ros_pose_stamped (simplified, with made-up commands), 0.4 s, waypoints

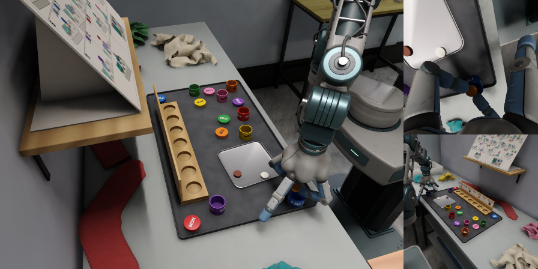R 408 167 34, 5 2 -100, -42 91 -1, 17, tips 0 -18 127, 120 0 141, 0 18 127, -120 0 142. Base. Camera 746 526 650, -20 -70 -69, -96 28 -1
pose: {position: {x: 0.4080, y: 0.1667, z: 0.0339}, orientation: {x: -0.217, y: 0.976, z: 0.003, w: 0.025}}
gripper: {position: 0.0170}
thumb: {thumb_x: 0.0000, thumb_y: -0.0177, thumb_z: 0.1266}
index: {index_x: 0.1204, index_y: 0.0000, index_z: 0.1414}
middle: {middle_x: 0.0000, middle_y: 0.0183, middle_z: 0.1267}
ring: {ring_x: -0.1195, ring_y: 0.0000, ring_z: 0.1422}
base: {forward: 0.0000, left: 0.0000, turn_left: 0.000}

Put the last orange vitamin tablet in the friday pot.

pose: {position: {x: 0.4065, y: 0.1774, z: 0.0257}, orientation: {x: -0.217, y: 0.976, z: 0.005, w: 0.026}}
gripper: {position: 0.0158}
thumb: {thumb_x: 0.0000, thumb_y: -0.0172, thumb_z: 0.1263}
index: {index_x: 0.1203, index_y: 0.0000, index_z: 0.1417}
middle: {middle_x: 0.0000, middle_y: 0.0180, middle_z: 0.1262}
ring: {ring_x: -0.1197, ring_y: 0.0000, ring_z: 0.1418}
